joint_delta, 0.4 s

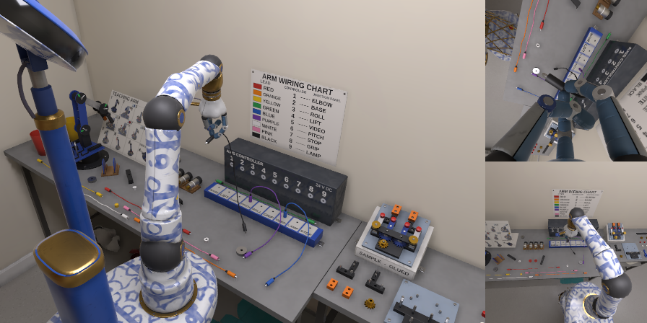R joints -33 13 -11 81 5 79 24, 485 202 1218, 11 9 -99, 99 -4 11, 14, tips 0 28 102, 8 2 144, -9 2 145. Torso joints 570. Base. Camera -380 -597 1841, 67 52 -53, 62 -79 1

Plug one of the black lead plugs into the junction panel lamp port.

R508500508476485526420486t500500500i488499494m512499494 B500500500
